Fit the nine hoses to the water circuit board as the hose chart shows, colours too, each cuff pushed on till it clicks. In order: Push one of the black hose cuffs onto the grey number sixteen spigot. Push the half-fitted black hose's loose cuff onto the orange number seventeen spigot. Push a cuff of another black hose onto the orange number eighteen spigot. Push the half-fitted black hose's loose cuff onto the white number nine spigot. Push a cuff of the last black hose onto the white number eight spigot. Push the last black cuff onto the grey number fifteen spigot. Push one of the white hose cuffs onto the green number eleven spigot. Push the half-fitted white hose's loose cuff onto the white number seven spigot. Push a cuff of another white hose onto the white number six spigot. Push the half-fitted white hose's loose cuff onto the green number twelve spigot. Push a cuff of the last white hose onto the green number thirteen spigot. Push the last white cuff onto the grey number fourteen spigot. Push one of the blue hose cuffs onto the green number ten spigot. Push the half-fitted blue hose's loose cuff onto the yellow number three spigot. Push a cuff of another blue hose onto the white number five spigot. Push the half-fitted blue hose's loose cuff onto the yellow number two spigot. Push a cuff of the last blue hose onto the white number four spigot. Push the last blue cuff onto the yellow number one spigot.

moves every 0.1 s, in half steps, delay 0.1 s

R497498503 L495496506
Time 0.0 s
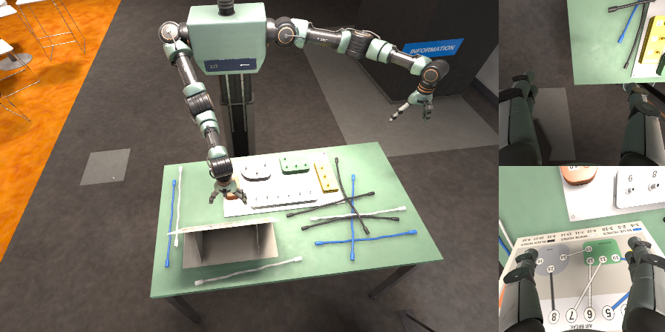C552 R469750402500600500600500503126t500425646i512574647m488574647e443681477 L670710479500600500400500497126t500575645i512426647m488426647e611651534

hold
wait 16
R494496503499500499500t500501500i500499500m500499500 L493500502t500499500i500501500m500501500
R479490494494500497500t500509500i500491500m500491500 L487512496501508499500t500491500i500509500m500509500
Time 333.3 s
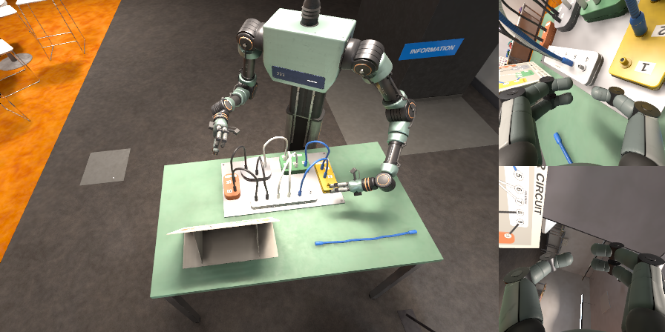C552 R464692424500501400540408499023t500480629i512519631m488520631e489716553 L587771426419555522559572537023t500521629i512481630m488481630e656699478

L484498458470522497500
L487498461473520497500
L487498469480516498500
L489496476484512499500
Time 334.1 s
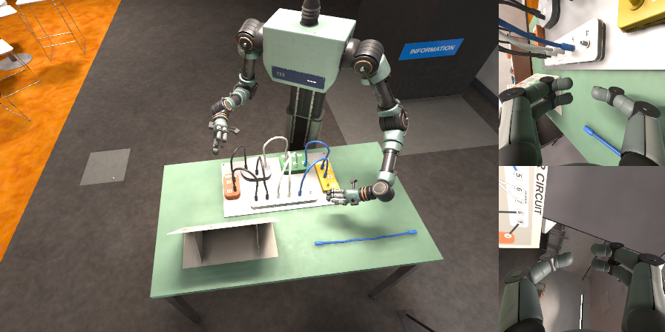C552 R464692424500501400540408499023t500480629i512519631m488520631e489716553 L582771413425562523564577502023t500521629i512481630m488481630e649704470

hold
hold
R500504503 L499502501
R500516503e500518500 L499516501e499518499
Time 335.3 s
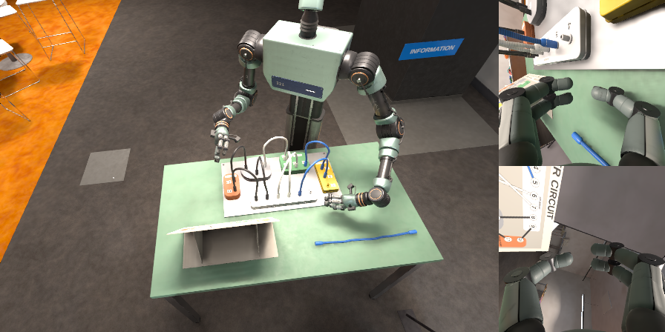C552 R464703424501501400540408499023t500480629i512519631m488520631e489728553 L582782413426563523565576502023t500521629i512481630m488481630e649715470

hold
L497500492494506500500t500502500i500498500m500498500
L495502485487512499500
L492502476481516496500t500501500
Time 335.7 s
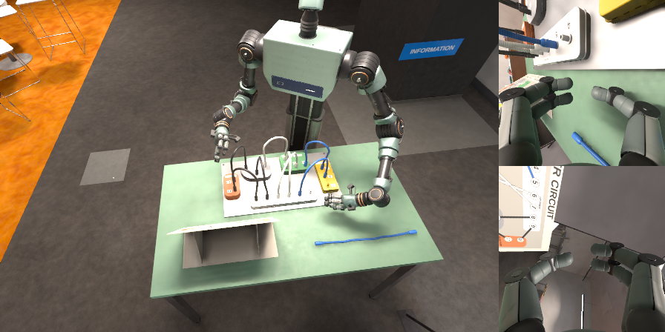C552 R464703424500501400540408499023t500480629i512519631m488520631e489728553 L582782413426563523565576500024t500521629i512480630m488480630e648715470

L491502475479520497500
L489502468476522497500
L489502465474524495500
L489502465473526494500
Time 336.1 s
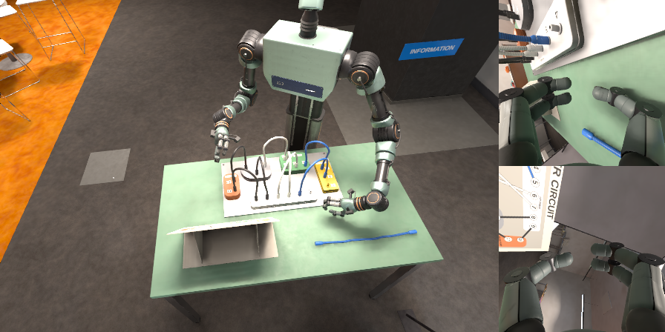C552 R464703424500501400540408499023t500480629i512519631m488520631e489728553 L581784407430568523565574480027t500523629i512479631m488479630e643717465

L489502465473526494500
L487502464473526494500
L487502464473526494500
L487502464473526494500
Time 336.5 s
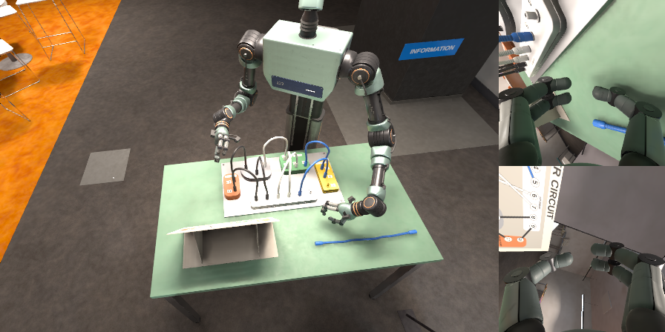C552 R464703424500501400540408499023t500480629i512519631m488520631e489728553 L578784399437574522561565455027t500523629i512479631m488479630e637719460

L487500464473526494500
L487498464473526494500
L487498464474526493500
L486498462474526493500
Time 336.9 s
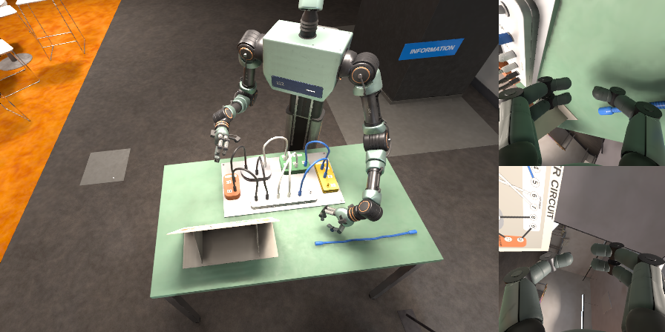C552 R464703424500501400540408499023t500480629i512519631m488520631e489728554 L576785391444580519553552433027t500523629i512479631m488479630e630720455

L486498462474528493500
L486496462474528493500
L487496464474526493500
L487496464474526493500
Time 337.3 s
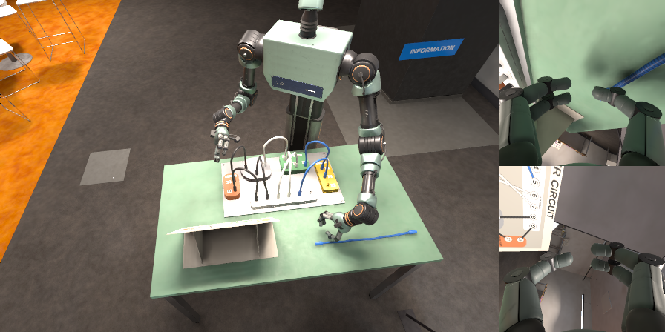C552 R464703424500501400540408499023t500480629i512519631m488520631e489728554 L573785383451586514540537416027t500523629i512479631m488479630e624720450

L487496464476526494500
L487496467479524494500
L489496471479522494500
L491496478484518494500
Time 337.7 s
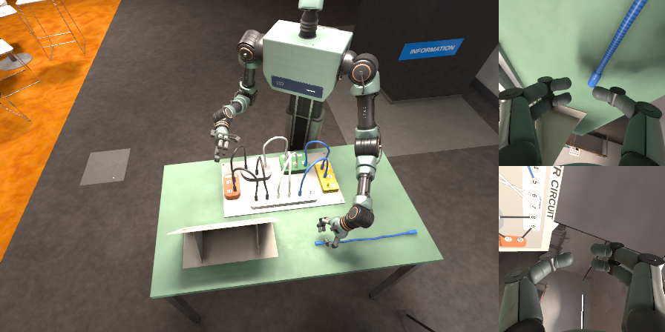C552 R464703424500501400540408499023t500480629i512519631m488520631e489728554 L571785375457590507525520405027t500523629i512479631m488479630e618719446

L495496485488512495500
L495496493493506499500
hold
hold
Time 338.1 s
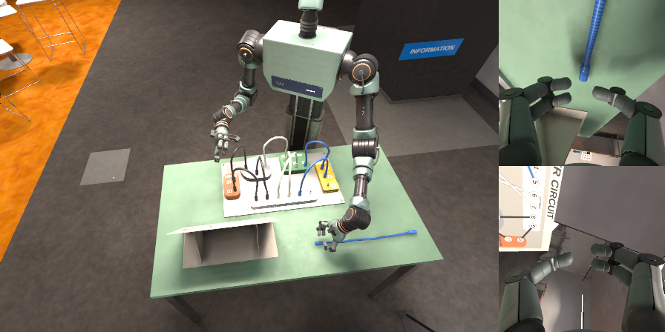C552 R464703424500501400540408499023t500480629i512519631m488520631e489728554 L569785371460592503516511402027t500523629i512479631m488479630e615719445

R500498503
L500500500
L499512501500504500500
L496524502501508501500
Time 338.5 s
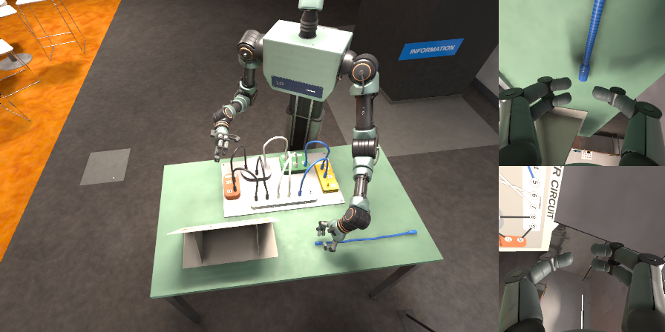C552 R464703424500501400540408499023t500480629i512519631m488520631e489728554 L569785371460591503516510402027t500523629i512479631m488479630e615719445

L494534503503512500500
L494536503501512501500
L494532503
L496526502500502500500
